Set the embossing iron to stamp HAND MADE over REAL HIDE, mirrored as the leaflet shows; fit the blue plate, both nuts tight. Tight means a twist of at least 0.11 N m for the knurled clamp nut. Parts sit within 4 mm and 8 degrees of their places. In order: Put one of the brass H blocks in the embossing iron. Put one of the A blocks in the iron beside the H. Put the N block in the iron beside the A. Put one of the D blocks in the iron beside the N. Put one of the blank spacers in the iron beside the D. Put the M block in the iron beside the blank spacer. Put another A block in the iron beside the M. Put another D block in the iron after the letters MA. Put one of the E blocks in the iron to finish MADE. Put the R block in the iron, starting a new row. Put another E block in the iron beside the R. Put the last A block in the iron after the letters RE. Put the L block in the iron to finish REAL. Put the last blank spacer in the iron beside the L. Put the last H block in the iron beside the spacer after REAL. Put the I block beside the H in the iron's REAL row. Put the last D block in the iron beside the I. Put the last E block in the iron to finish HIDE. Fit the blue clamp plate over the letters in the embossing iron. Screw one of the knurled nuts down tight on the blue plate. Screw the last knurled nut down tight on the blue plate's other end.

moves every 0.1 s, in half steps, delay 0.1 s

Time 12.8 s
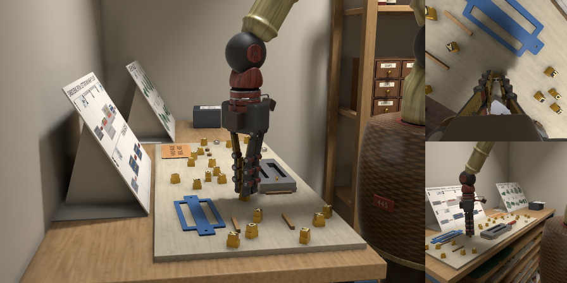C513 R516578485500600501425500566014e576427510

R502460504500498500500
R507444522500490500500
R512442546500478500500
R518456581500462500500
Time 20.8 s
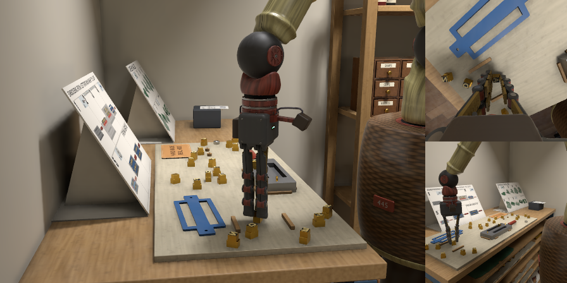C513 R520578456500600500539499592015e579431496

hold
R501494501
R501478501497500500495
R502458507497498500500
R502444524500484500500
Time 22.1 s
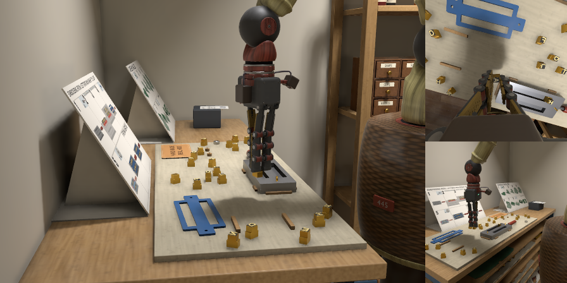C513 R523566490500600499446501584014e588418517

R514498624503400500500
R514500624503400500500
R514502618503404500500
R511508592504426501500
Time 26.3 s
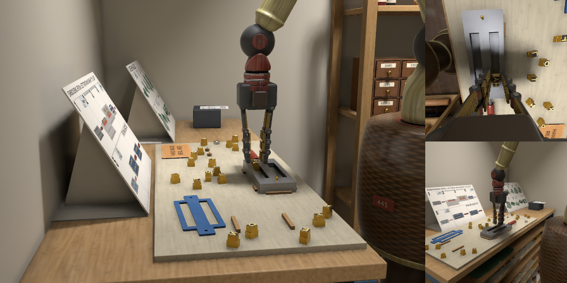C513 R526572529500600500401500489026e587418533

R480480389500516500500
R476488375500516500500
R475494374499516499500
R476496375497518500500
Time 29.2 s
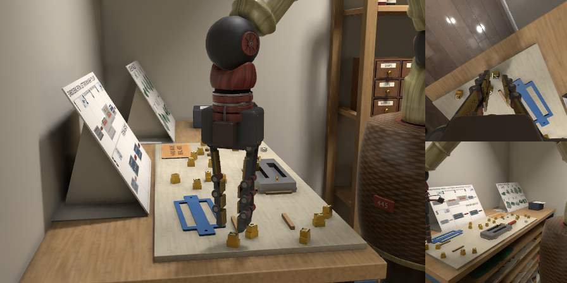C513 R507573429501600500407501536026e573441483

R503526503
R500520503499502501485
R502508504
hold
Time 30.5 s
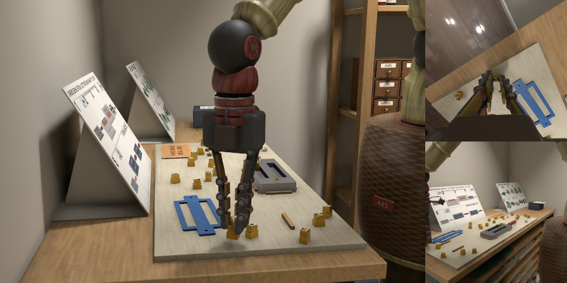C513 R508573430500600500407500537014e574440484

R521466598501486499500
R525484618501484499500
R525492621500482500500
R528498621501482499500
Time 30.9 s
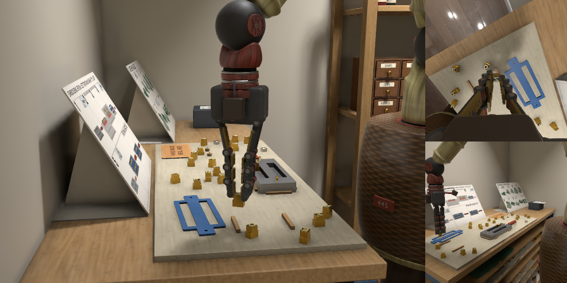C513 R511566448500600500404500528014e579430495

R526498619503482500500
R526498619503482500500
R526496619503482500500
R528498621501484499500
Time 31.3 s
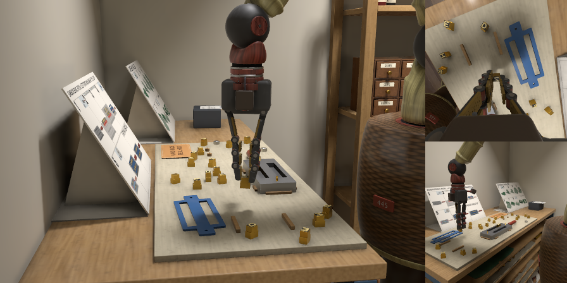C513 R516566473500600499401500515014e583423508

R526498622503484500500
R526498622503482500500
R526496619503482500500
R526498619503482500500
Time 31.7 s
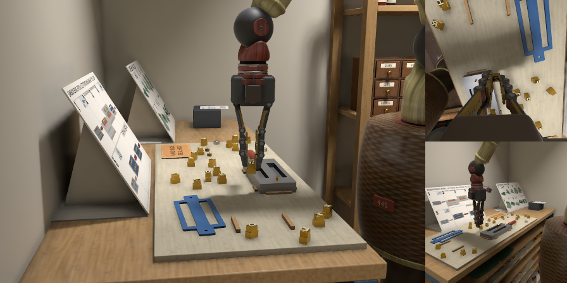C513 R521566498500600499400500503014e587418520

R525502621503482500500
R523506602503484500500
R517510570503490500500
R510508536
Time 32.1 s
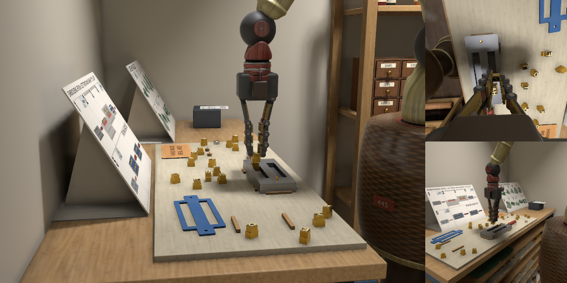C513 R525567522500600499400500490014e590416531

R505504513503498500500
hold
hold
hold
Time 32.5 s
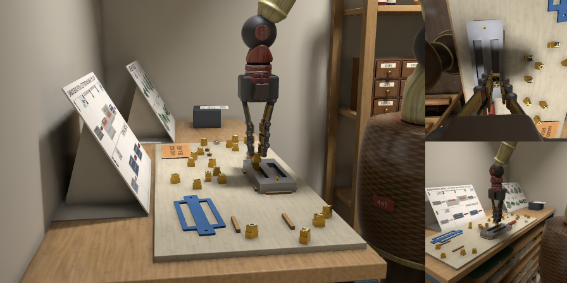C513 R526568526500600500401500488014e590416532

hold
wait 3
R503498500
R504500498
R504504498499500499500
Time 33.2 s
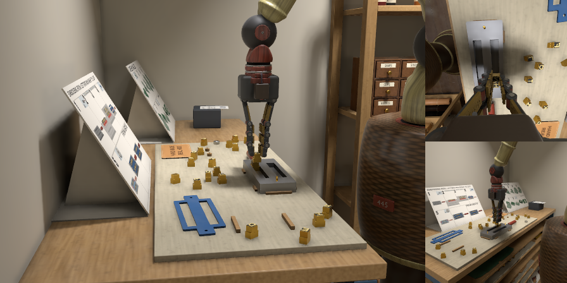C513 R526568526500600500401500488014e590416532

R503508500
R501508501
R501506501
R503506503
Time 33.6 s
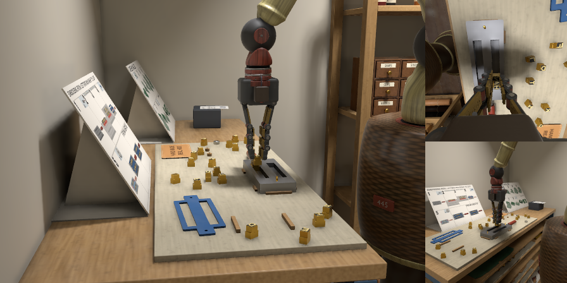C513 R526570526501600500401501488014e589417532

R503506503
R503506503
R501506501
R501508501
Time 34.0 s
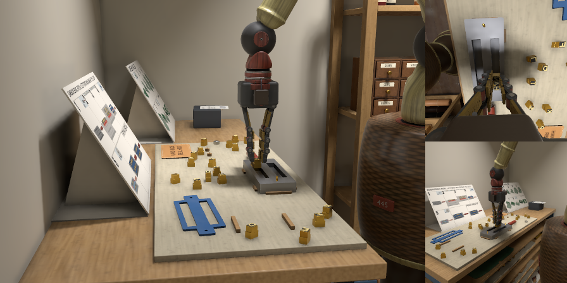C513 R526572527501600500401501488014e587418532

R501508501
R501504501
R501502501
hold
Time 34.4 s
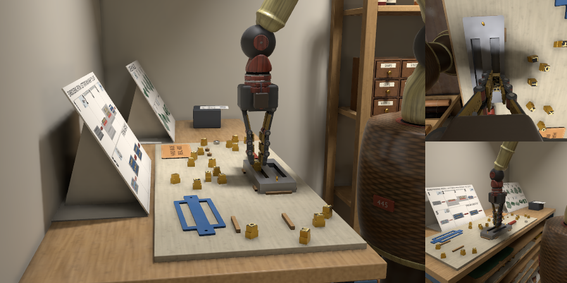C513 R526574527501600500401501488014e586419532

hold
R501498501
hold
hold
hold
R501496501
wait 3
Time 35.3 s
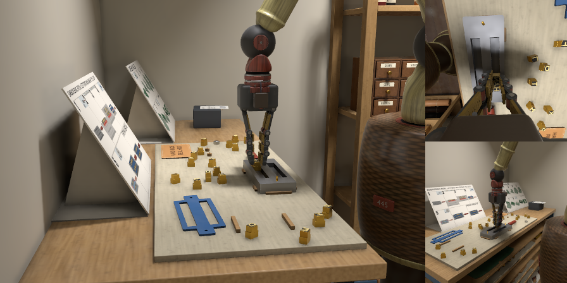C513 R526574527501600500401501488014e586419533

R503498500500500500514
R503498500500500500512
hold
hold
hold
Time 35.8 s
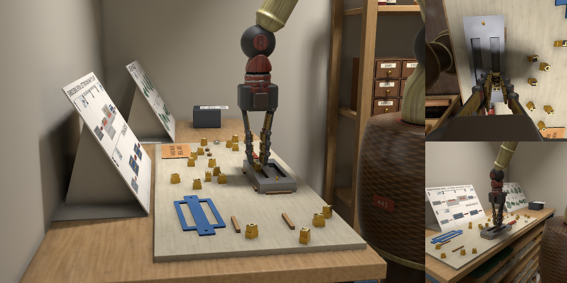C513 R526574527501600500401501488023e586419533

hold
R501496499
R501484484501496501500
R497470465501492501500
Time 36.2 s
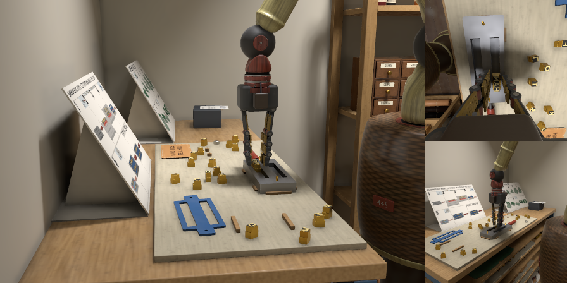C513 R526574527501600500401501488026e586419533

R493466431501486501500
R489474397500480500500
R485486377500478500500
R483494373499476499500
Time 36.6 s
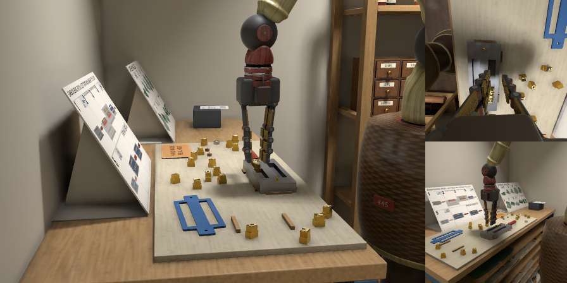C513 R524568510500600501403500477026e589417526

R483496376499476499500
R485496377497476500500
R485496377497476500500
R486496376497476500500
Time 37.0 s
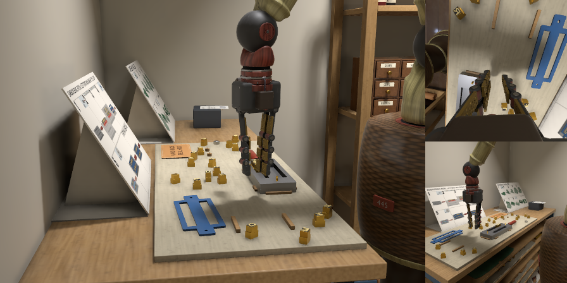C513 R521568484500600502408501460026e586420514

R483496376497476500500
R483498376497474500500
R482500375497474500500
R482504378497476500500
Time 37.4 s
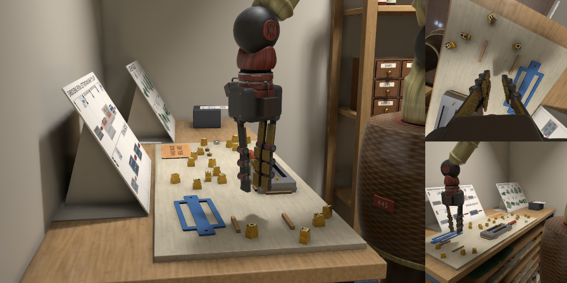C513 R518568458500600502417501444026e583426501

R487514401497480500500
R492526435497486500500
R496522469
R497508492
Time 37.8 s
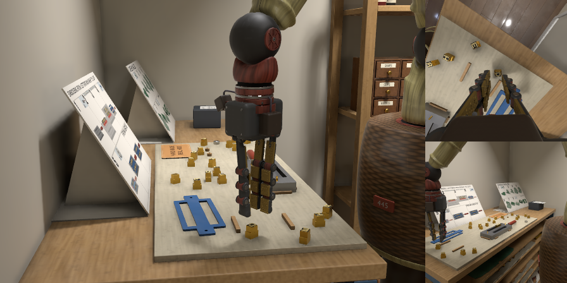C513 R516572439501600502425502434026e579434489

hold
hold
hold
R501498501
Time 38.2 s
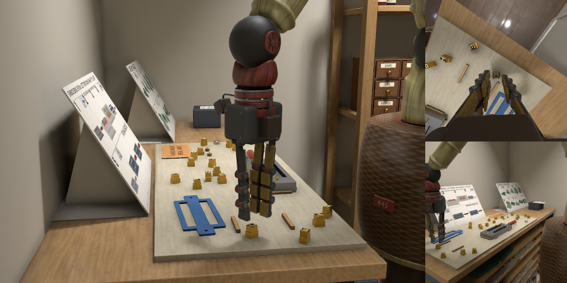C513 R516572438500600501425501434026e578435488

R501502501
R500516503
R500526503497498500500
R502526504
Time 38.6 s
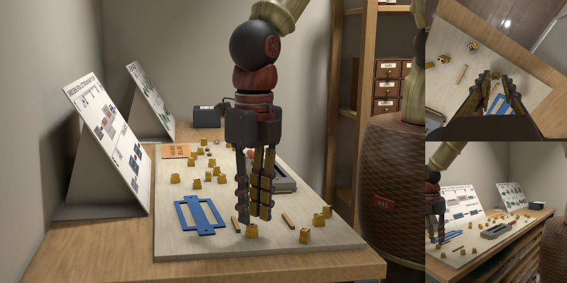C513 R516575438500600501425501434026e578436488

R502514504500500500485
R502504504500500500500
hold
hold
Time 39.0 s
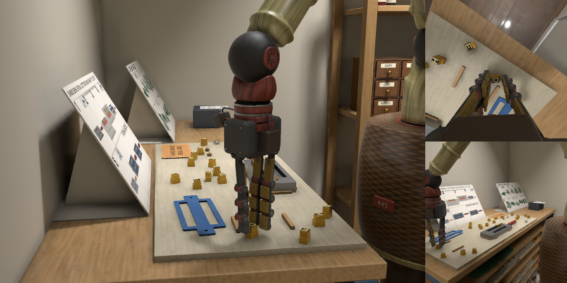C513 R516578438500600500425500434026e576438487

hold
hold
hold
R501498501500500500495
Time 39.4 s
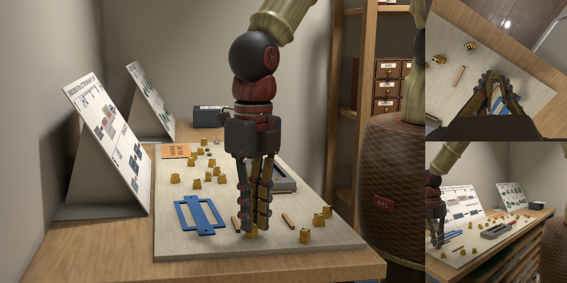C513 R516578438500600500425500434014e576438487

hold
hold
R500492503
R500474503
R502454507500506500500
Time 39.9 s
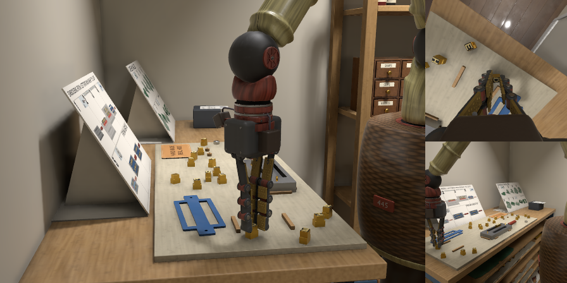C513 R516578438500600500425501434014e576438487

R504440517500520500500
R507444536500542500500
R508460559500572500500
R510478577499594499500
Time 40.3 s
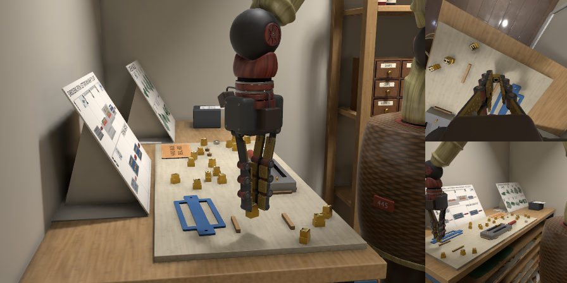C513 R516568442500600500416500446014e580431491

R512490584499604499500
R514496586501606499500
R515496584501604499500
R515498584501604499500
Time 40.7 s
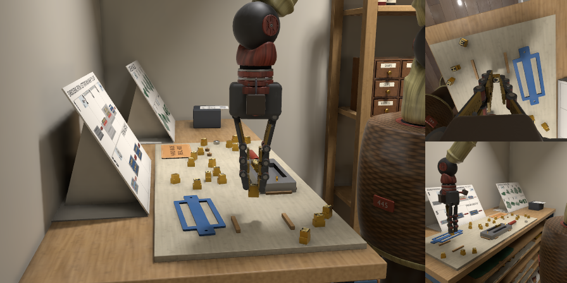C513 R518566458500600499401500515015e583425501

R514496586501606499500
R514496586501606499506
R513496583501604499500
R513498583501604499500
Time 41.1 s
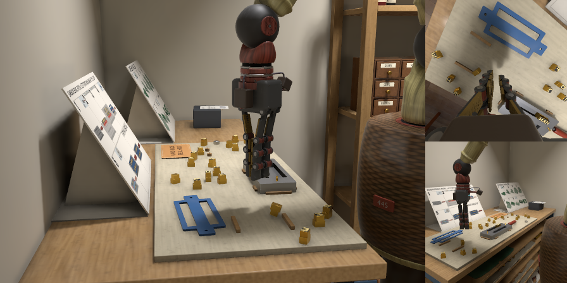C513 R521566476500600499439501580009e586421510

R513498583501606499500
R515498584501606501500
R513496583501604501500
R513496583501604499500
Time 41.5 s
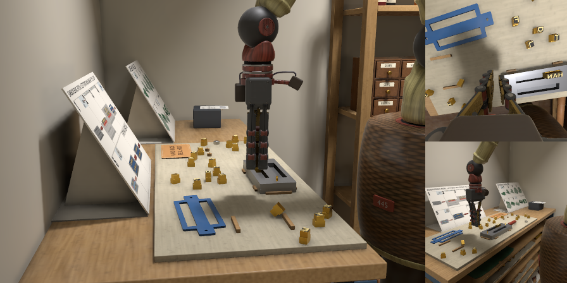C513 R523566493500600499512500599011e588418518

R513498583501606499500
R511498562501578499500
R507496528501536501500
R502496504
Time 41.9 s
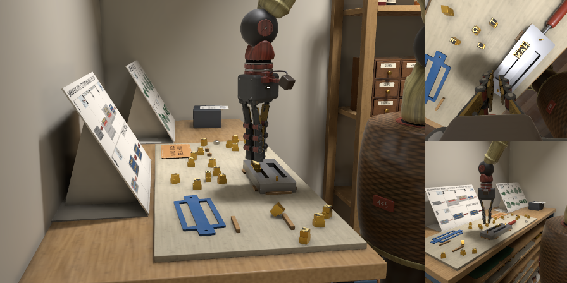C513 R525566509501600499573500569011e590416525

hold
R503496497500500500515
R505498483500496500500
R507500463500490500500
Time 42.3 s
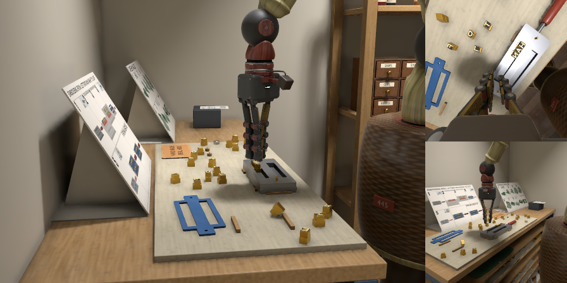C513 R525566509500600500575500566011e591416525

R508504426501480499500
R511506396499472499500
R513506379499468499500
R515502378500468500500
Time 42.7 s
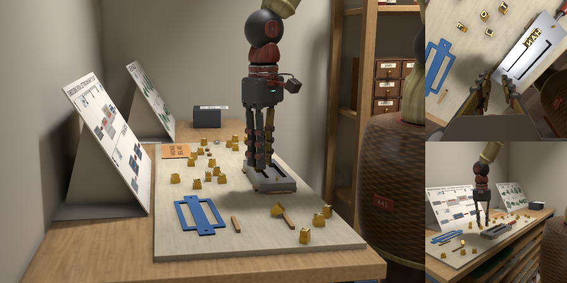C513 R527567495501600500566499575026e590418519

R515500378499468501500
R513502382497468500500
R510506409497474500500
R506508440497484500500
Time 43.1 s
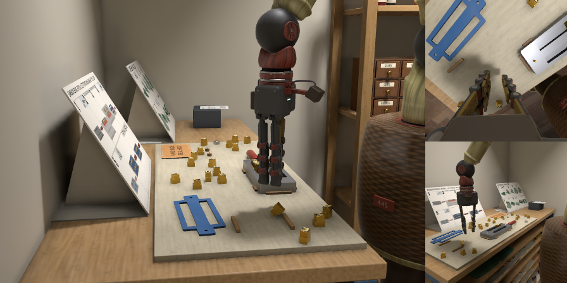C513 R530568470500600501547498588026e589421506

R505506474497492500500
hold
hold
hold
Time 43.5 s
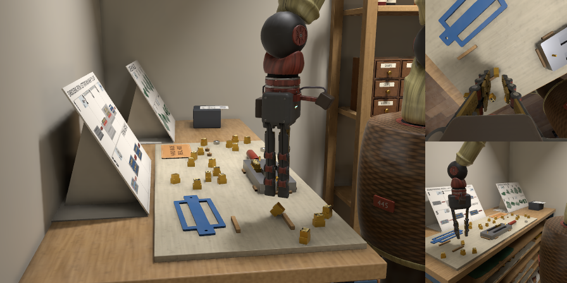C513 R531570461500600501540499591026e589423502

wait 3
R500498503
hold
hold
R500496503
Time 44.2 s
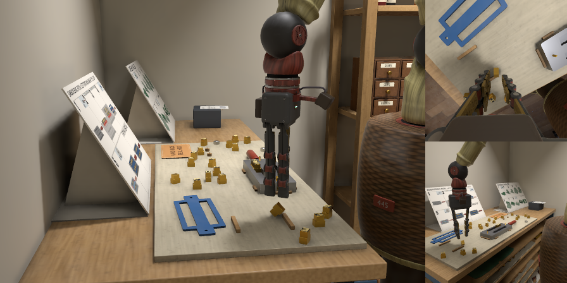C513 R531570461500600501540499591026e589423502

hold
R495498506494500489500
R485502513486498468500
R474506517477498451500
R470508515474498446500
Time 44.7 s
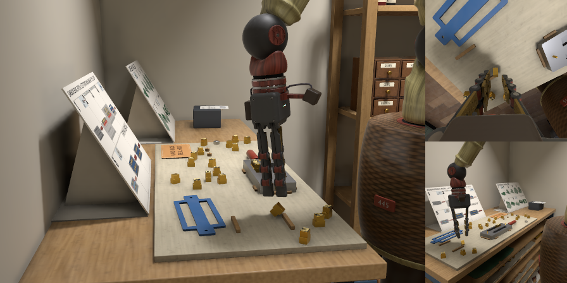C513 R529570463515599495540499592026e584425503

R479514511477498454500
R500524503488500475500
R515530498
R520524496
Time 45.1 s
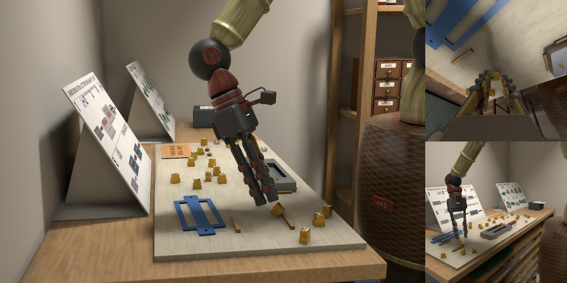C513 R526575464540590484539499592026e567437505

R514518497
R507512498
R503508500500500500483
hold
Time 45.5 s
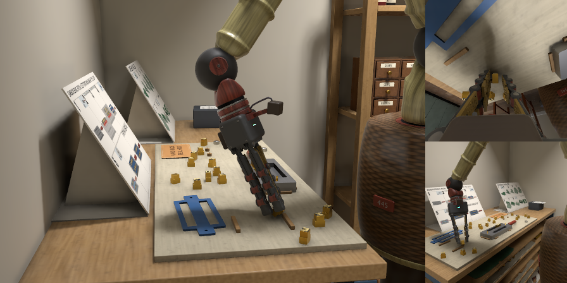C513 R528579463540590484539499592026e566439504

hold
hold
hold
hold
